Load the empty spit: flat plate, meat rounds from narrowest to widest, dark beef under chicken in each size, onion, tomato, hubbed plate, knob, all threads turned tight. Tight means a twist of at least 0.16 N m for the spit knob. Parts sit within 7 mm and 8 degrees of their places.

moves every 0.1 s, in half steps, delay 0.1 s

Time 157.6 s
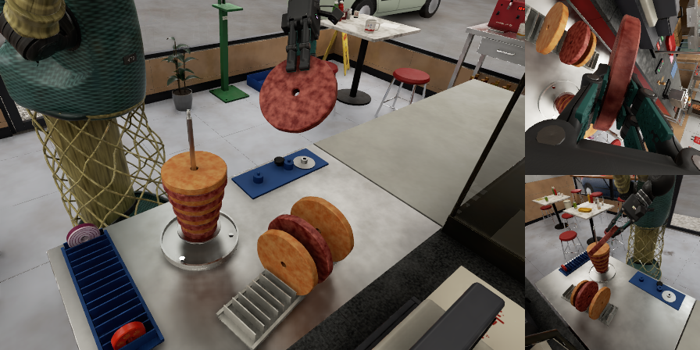C537 R525566436493564424458429444020e420488452

R416484529470494523500e474456544
R408494522470494523500e473460541
R404502516470492523500e474462539
R401512511469492520500e477468538
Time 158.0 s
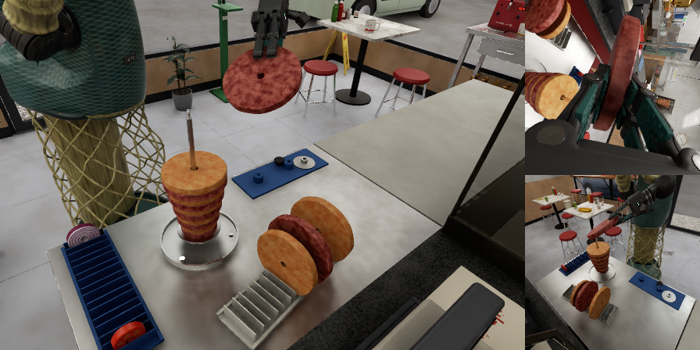C537 R508564441489547413471414457020e414478461

R399518506469492520500e482472536
R400526497469490520500e489480534
R403532490469490518500e498486532
R409540480467490517500e513490559
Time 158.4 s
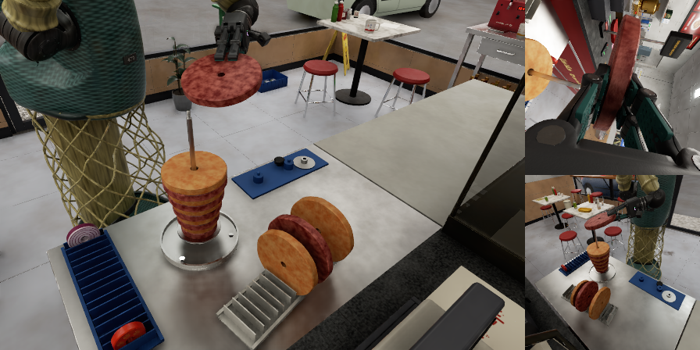C537 R484569442492522403489403479020e409472468

R420542469468490515500e529496580
R441538469474494511500
R467530470484496507500
R484522475
